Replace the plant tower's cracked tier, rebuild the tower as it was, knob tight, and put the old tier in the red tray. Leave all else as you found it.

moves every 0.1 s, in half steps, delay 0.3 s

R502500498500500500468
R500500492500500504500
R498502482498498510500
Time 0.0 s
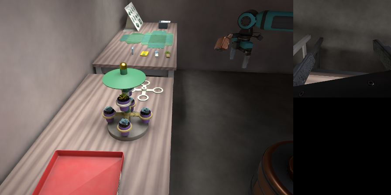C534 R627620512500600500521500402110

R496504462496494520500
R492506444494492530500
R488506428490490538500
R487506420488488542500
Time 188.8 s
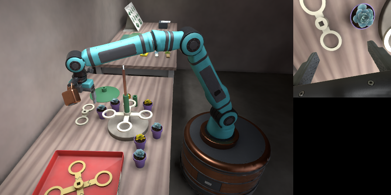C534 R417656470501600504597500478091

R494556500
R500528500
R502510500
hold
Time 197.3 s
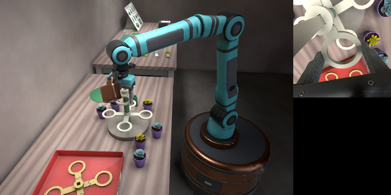C534 R473634442500600500595500468069

hold
R502502502500500500517
hold
hold
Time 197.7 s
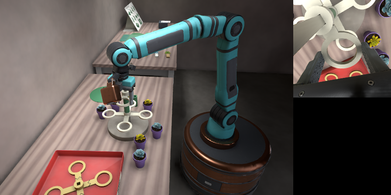C534 R473635442500600500595500468069

hold
R502496500
R502482500
R502462500
R502432502
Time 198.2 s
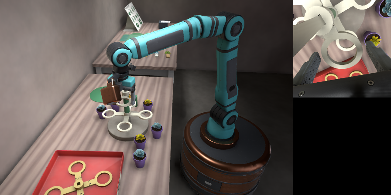C534 R473636442500600500595500468086

R504404502
R508382504500498500500
R514374506500496500500
R524374512500490500500
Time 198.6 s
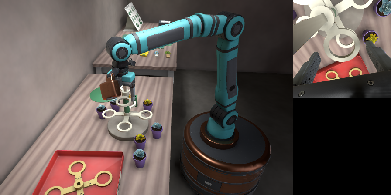C534 R473628442500600500595500468086

R538380518500486500494
R556406526500480500500
R572442532500474500500
R586488543500466500494
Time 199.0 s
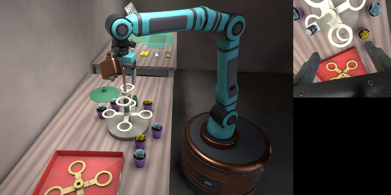C534 R475606443500600500596500471086

R594522555500460500500
R584550571500458500494
R561564586500458500500
R523570598500464500494
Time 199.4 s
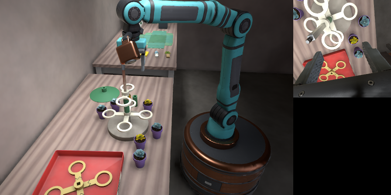C534 R488597449500600500599500488074

R491572606500470498500
R469568610500472498494
R459566612500470500500
R457558614502466500494
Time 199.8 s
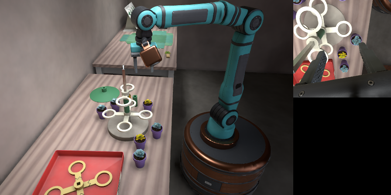C534 R497608463499600500599501512062

R457558614502462500500
R459562612502460500497
R463570604500460502500
R471588588502466502500
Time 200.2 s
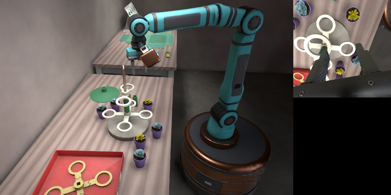C534 R490619483500600499595500531050

R478606568502474502500
R484622548502482500500
R488628532502488500500
R494626520500492500500
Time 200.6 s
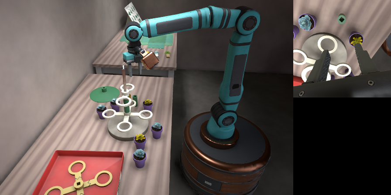C534 R484632500500600499586501552047

R498620512
R500598506500498500500
R502570502
R502538500
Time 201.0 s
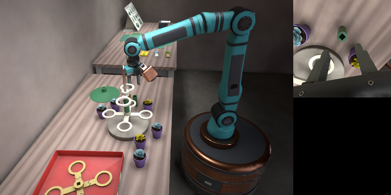C534 R482654505500600500581500558047

hold
hold
hold
R502512500
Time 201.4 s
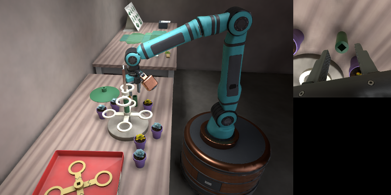C534 R482665506500600500581500558047

R502522500
R502534498
R500536498
R500530500
R502520500
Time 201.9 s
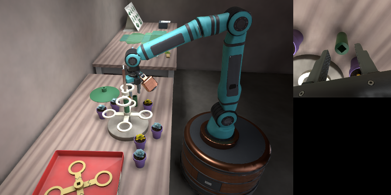C534 R482667506500600500581500558047

R502510500
R502504500
hold
R502500500500500500494
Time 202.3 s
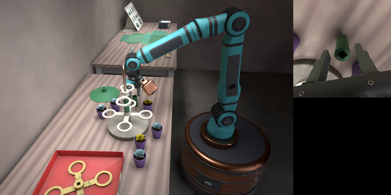C534 R482672506500600500581500558047

hold
R502500500500500500494
hold
R502500500500500502494
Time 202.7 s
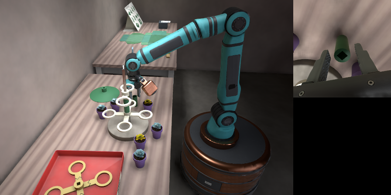C534 R482673506500600500581500558041

hold
R502500500500500500494
hold
R500502500500500500494
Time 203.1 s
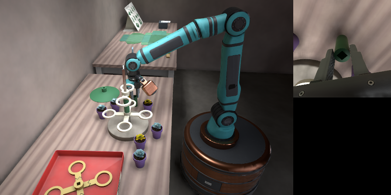C534 R482673506500600500581500558029

hold
R502502500500500500494
hold
hold
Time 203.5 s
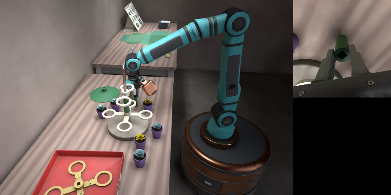C534 R482673506500600500581500558026

R502484500
R502464500
R502430500
R502404498
R500382496
R500374494500498500500
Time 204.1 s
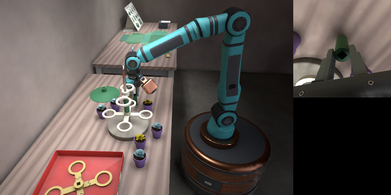C534 R482669506500600500581500558026

R500370492
R500368488
R500368482500498500500
R498370476
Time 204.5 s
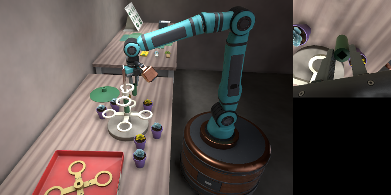C534 R482649505500600500581500559026

R496372468500496500500
R494376458500494500500
R494386442500492500500
R490398424500490500500
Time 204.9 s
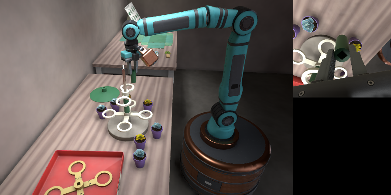C534 R481626502500600500580500560026

R487408410500486500500
R485410404500482500500
R483408406500476502500
R483406408500472502500
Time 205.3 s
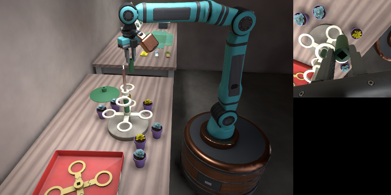C534 R480606492500600500577500563026

R485408408500470500500
R487416406500474500500
R491434410498478500500
R493456420498484500500
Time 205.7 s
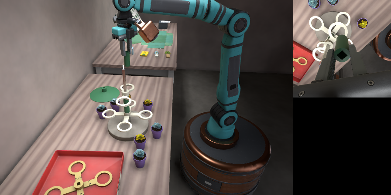C534 R476589476500600500567500574026

R496486444498488500500
R498508466
R500514486
R502510496
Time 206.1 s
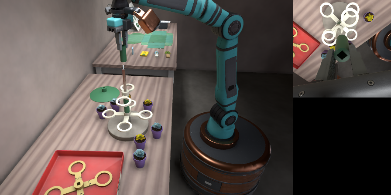C534 R474578461500600500558500582026

hold
R502502502
hold
R502504500
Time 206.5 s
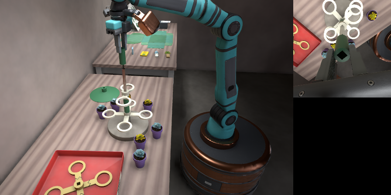C534 R474580458500600500556500583026

R502514500
R502524500
R502532500
R502530500
R504524502
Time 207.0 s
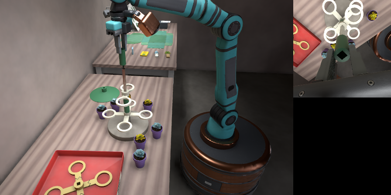C534 R474581458500600500556500583026

R504518502
hold
R502506500
hold
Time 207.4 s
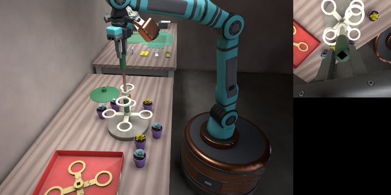C534 R474586458500600500556500583026

hold
hold
R502518502
R502536502
R502566502
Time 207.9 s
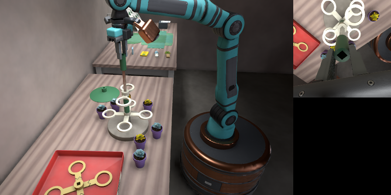C534 R474587458500600500556500583026

R502584500
R502600500
R502602500
R502590502
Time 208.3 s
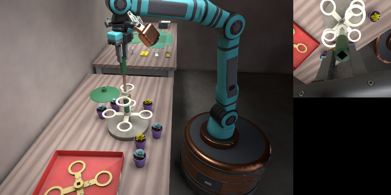C534 R474592458500600500556500583026

R502572502
R502548502
R502528500
R502512500
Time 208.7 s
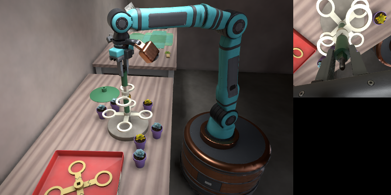C534 R474609458500600500556500583026

hold
hold
R502502500500500500515
hold
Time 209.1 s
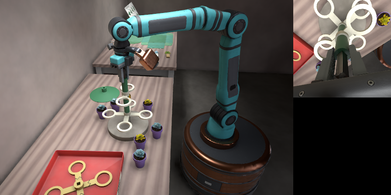C534 R474615458500600500556500583026

hold
hold
R502498502
R502484502
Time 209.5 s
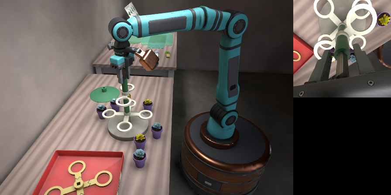C534 R474616458500600500556500583041

R500468504
R492458514
R478460530500502500510
R456478558500504500500
R433494582500508500500
